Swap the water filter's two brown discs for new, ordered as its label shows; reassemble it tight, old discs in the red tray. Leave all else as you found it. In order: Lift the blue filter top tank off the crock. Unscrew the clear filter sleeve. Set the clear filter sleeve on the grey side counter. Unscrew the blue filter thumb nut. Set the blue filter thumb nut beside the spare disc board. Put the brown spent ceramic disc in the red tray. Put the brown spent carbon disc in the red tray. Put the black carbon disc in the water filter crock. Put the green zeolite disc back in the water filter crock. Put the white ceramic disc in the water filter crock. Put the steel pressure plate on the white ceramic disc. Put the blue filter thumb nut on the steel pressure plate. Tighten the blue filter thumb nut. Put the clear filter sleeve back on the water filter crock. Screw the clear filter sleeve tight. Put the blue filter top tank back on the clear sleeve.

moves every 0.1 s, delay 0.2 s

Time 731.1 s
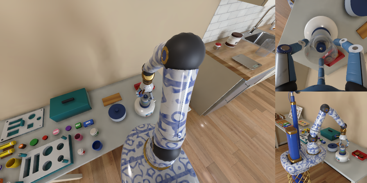C553 R514660363500600500450500587075t500454646i540523647m461523646e526539308 E483553

R500499500500548500500
R500499500500548500500
R500499500500549500500
R500499500500549500500
R500499500500548500500
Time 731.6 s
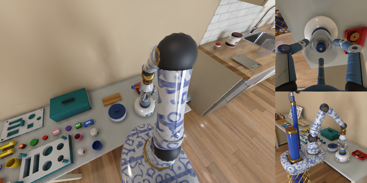C553 R514660363500600500546500589075t500455646i539523646m461523646e520539307 E483553

R500499500500548500500
R500499500500548500500
R500500500500548500500
R500501500500548500500
R500501500500543500500
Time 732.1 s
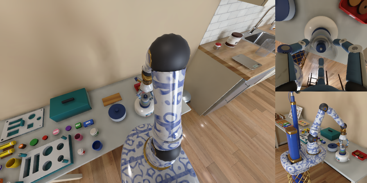C553 R514660363500600500598500519074t500455646i539523646m461522646e516539306 E483553

R500501500500535500500i472482490m527483491
R500501500500525500500
R500501500500517500500
R500501500500514500500
R500501501500513500500
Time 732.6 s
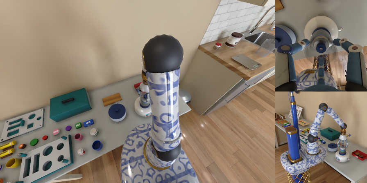C553 R514660363500600500592500461075t500455646i540522646m462523646e513539306 E483553

R500501501500513500500
R500501501500513500500i471484490m525480491
R501501501500510500500
R501501501500507500500
R500501501500506500500i470485490m524479491
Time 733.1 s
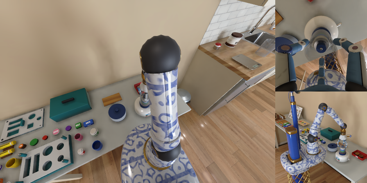C553 R514660363500600500582500443075t500455646i541521646m463524646e512540306 E483553

R500501501500506500500
R501501501500505500500
R501501501500505500500
R501501501500506500500i469486490m524478491
R501501501500506500500
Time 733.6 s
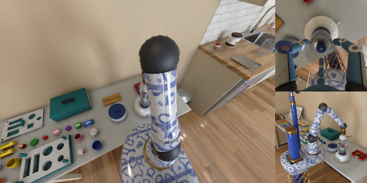C553 R514660363500600500577500436075t500455646i540521646m462524646e511540306 E483553

R500501501500506500500
R500501501500506500500
R501501501500506500500m523476491
R501501501500506500500
R500500500500500500500i468488490m522475491
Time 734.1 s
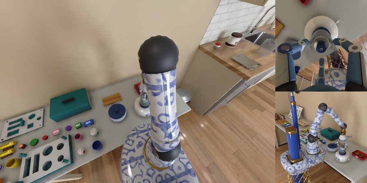C553 R514660363500600500571500430075t500455646i541521646m463525646e511540306 E483553

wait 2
Ri469489491m522474491
hold
Rt500521495i473488492m523479492
Rt500510499i487495498m510490498
R500499500t500499500i500500501m500501500
Rt500499500i501501500m499500500
Rt500499500i501501500m498500500
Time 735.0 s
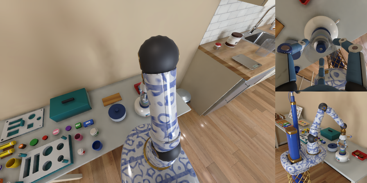C553 R514660363500600500572500431076t500454647i541521646m462525646e511540306 E483553

Rt500498500i501501500m498500500
Rt500497500i502502500m497501500
R500499500t500491500i507506500m491503500
R500497500t500487500i511508500m487506500
R500489500t500483500i514510500m484507500
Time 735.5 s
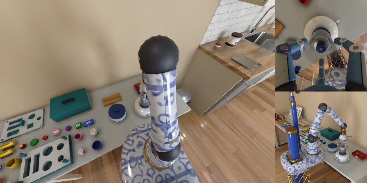C553 R514660363500600500572500430083t500450647i543523647m459526646e511540306 E483553

R500478500t500483500i515510500m484508500
R497470499500498500500t500483500i516510500m484508500
R493467499500496500500t500482498i516509498m484509498
R479471495500488500500t500484496i514508496m485508496
R463479490500477500500t500488496i509505496
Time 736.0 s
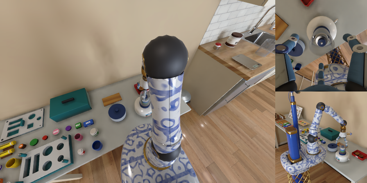C553 R513650363500600500573500431135t500424647i565538647m435538647e513537300 E483553

R452489486499471500500t500494497i505503497
R447498485499468500500t500499499
R447506485500467500500
R448513485500467501500
R450520486500468501500
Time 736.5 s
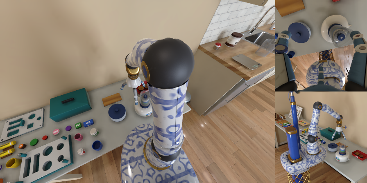C553 R490643357501600500596499472142t500410642i577544643m423544643e513535293 E483553

R453527487500468501500
R459535488500468501500
R465541490500468501500
R473546492500468501500
R481549494500469501500
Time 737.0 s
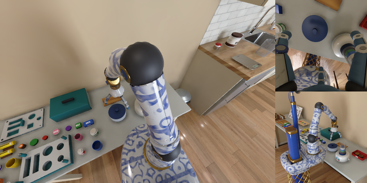C553 R465657350501600500594499533142t500411643i577544643m423544643e501539298 E483553

R490542497500477501500
R497532499500487501500
R500518500500495501500
hold
hold
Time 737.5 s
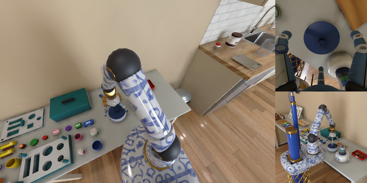C553 R458678347501600499573500569142t500411643i577544643m423544643e489550310 E483553

hold
hold
hold
R500510501
R500520501
R499527501
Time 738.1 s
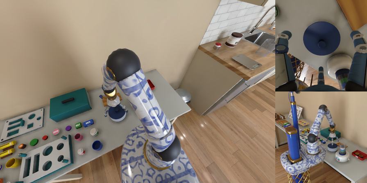C553 R458680348500600499573500569142t500411643i577544643m423544643e488551312 E483553

R499529501501500501500
R500525501
R500518500
R500509499
hold
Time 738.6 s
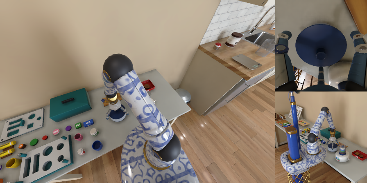C553 R457693348500600500573500569142t500411643i577544643m423544643e483558317 E483553

hold
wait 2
Rt500507504i496498502m506497503
hold
Rt500506503i497498502m505497503
Ri498499502m503498502
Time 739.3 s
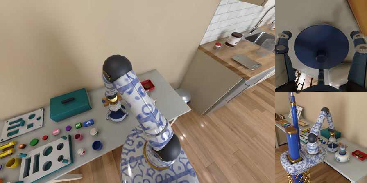C553 R457695348499600500573500569142t500412643i576544643m424544643e482560318 E483553

Ri498499502m504498501
Rt500501500i497498502m505497500
Rt500503500i495497501
Rt500504500m504498500
Rt500505500i495497500m505498500
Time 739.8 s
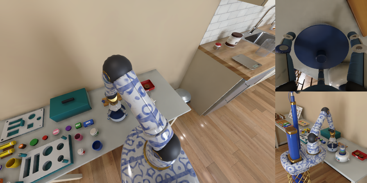C553 R457695348499600500573500569142t500420647i571541646m433538647e482560318 E483553

Rt500504500i496498500m501500500
Rt500504500i496498500
Rt500503500i498499500
Rt500501501i496498501m505497501
Rt500507502i488492503m514492503
Rt500514503i479487504m522487503
Rt500517503i476486504m523487503
hold
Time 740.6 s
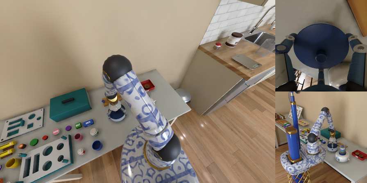C553 R457695348499600500573501569130t500426647i564536647m437536647e482560318 E483553

R500499500i477487503
R500493500
R500482500i478487503
R502468501
R504456502
R508450502
R512448503
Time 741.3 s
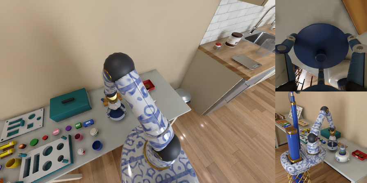C553 R458685348499600500572501569130t500426647i564536647m437536647e488552312 E483553

R516449505
R521450506
R527453507
R532457509
R536462511
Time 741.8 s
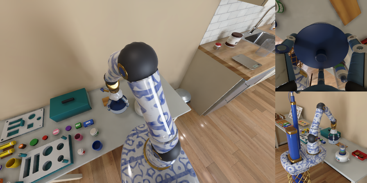C553 R466657350499600500572501569130t500426647i564536647m438536647e504539299 E483553

R539466512
R543470512
R546475513i478486503m522487503
R549482514
R551489515500500499500
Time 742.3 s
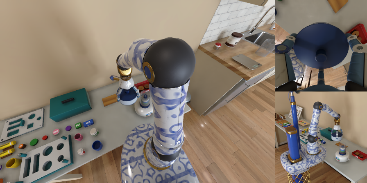C553 R485640355499600500572501569130t500426647i564536647m438536647e515534292 E483553

R548498514
R541508512
R529513509
R514513504
R504508501
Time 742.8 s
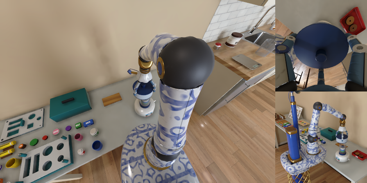C553 R512637363499600500572501569130t500426647i564536647m438536647e520534293 E483553

R500503499
hold
hold
Rt501517503i478486503m521486503
hold
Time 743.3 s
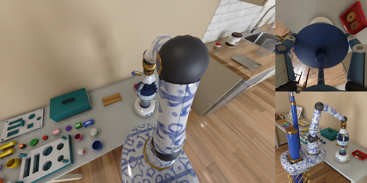C553 R514640363500600500572500569130t500426647i564536647m438536647e520534294 E483553

hold
R500501500
R500503500
R501504500
R501504500
R500504500
R500504500
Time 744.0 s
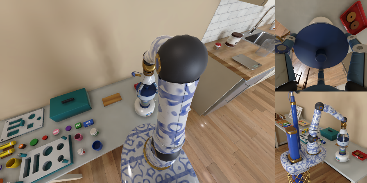C553 R514642363500600500572500569130t500426647i564536647m438535647e520535295 E483553

R500503500
R500503500t501517503i479485503
R500504499
R500505499
R500504500
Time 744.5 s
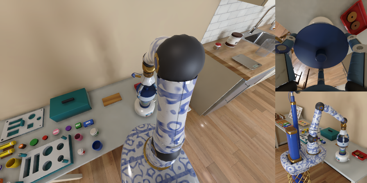C553 R514644363500600500572500569130t500426647i564535647m438535647e519535297 E483553

R500506500
hold
R500499500
hold
Rt501517503m520486502
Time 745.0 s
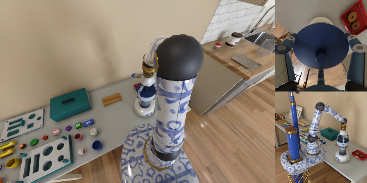C553 R514645364499600500572500569130t500426647i564535647m438535647e519535297 E483553

hold
Rt501517503
Rt501517503
Rt501509502i488492503m511492502
Rt500501500i499499500m501499500
R501499500t500499500i501500500m499500500
Rt500499500i501501500m499501500
Rt500498501i501501501m499501501
Ri502501501m498501501
R500499500t500493499i506504499m493504499
R500498500t500489495i510507495m489507495
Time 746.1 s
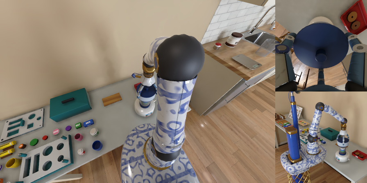C553 R514645363500600500572500569138t500422647i567537647m435537647e519535297 E483553

R500493500i508506496m490506496
R500483500
R500471500500499500500
R500460500500498500500i501501499m499501499
R505457498500488500500
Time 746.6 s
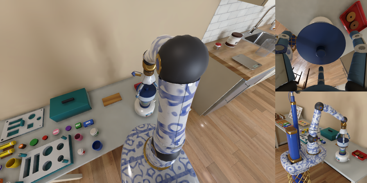C553 R514637363500600500572500569142t500411642i576543643m423544643e521534293 E483553

R516460495500470500500
R528467493500457500500
R536476490500452499500
R541485488500450499500
R544492488499449499500
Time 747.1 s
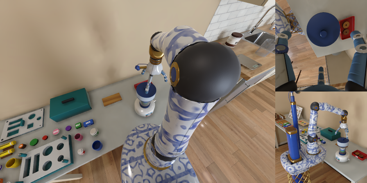C553 R523619361499600501531500595142t500411642i577544643m423544642e525532284 E483553

R545498487499449499500
R545504487500449499500
R544509487500450499500
R542515489500450499500
R534519491500458499500
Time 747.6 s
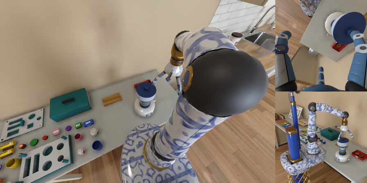C553 R547617354499600500441499580142t500411642i577544643m423545642e529531278 E483553

R521519494500473499500
R510516497500486499500
hold
R501502500500499499500
hold
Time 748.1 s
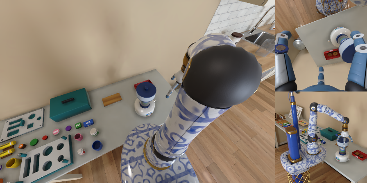C553 R560626350500600500407500537142t500411642i577544643m423545642e530532281 E483553

R499500500500500500500
hold
hold
hold
hold
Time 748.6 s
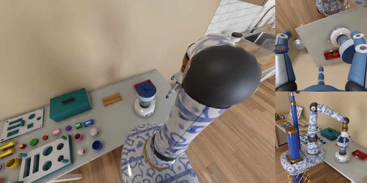C553 R560626350500600500407500537142t500411642i577544643m423545642e530532281 E483553

hold
hold
hold
hold
hold
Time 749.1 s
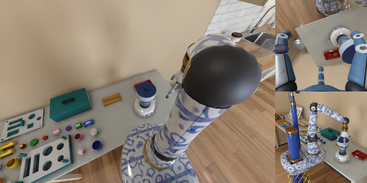C553 R560626350500600500407500537142t500411642i577544643m423545642e530532281 E483553

done
